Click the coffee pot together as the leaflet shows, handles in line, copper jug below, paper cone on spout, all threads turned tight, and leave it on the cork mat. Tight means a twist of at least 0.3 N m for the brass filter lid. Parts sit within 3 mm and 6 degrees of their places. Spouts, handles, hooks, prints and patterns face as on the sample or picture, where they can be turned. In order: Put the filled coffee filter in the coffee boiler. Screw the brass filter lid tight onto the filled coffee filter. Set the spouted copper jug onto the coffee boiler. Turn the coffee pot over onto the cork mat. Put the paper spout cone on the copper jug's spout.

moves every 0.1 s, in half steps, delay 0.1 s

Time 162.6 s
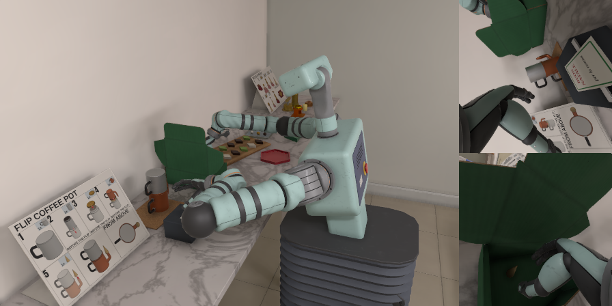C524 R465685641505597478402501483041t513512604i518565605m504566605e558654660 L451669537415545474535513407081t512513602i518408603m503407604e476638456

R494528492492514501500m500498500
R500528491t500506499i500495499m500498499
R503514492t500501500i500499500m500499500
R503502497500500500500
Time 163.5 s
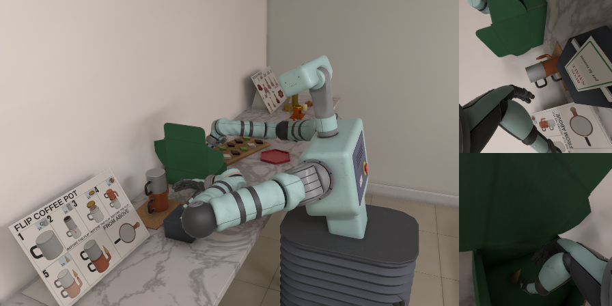C524 R463693639503596473400500491035t513516604i518563605m504563605e558658658 L451669537415545474535513407081t512513602i518408603m503407604e476638456

R503530488
R503534488
R503532488
R502530490t500503500i500497500m500498500
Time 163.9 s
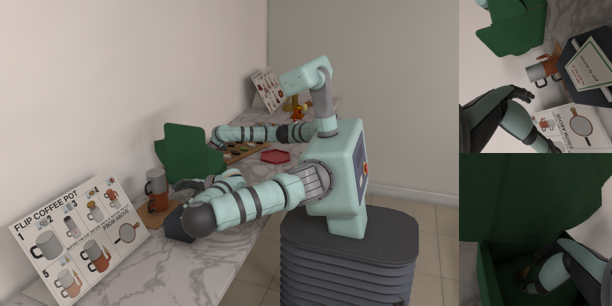C524 R463701637503596473400500491035t513516604i518563605m504563605e559662657 L451669537415545474535513407081t512513602i518408603m503407604e476638456

R502522490t500505500i500495500m500496500
R502516495i500494500
R503506497t500504500m500496500
Rt500501500i500498500m500500501
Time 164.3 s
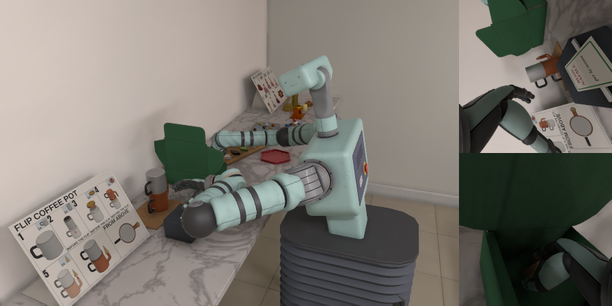C524 R464705635503596473400500491025t513521604i518557605m504559605e559664656 L451669537415545474535513407081t512513602i518408603m503407604e476638456

R502496499t500505499i500496499m500499500
Rt500504500i500497500m500496500
Ri500495500m500495500
Rt500503500i500496500m500495500
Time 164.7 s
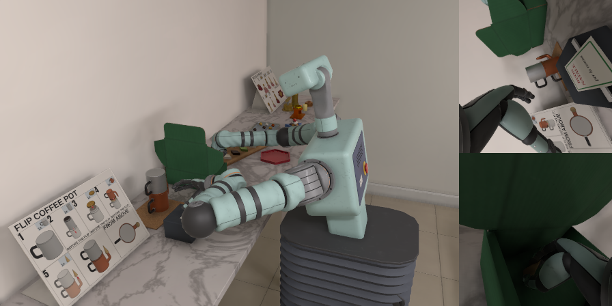C524 R463705635503596473400500491018t513524604i518553605m504556605e559664656 L451669537415545474535513407081t512513602i518408603m503407604e476638456

Rt500503500i500495500m500495500
Rt500504500i500495500m500495500
Ri500495500m500495500
Rt500499500i500494500m500499500
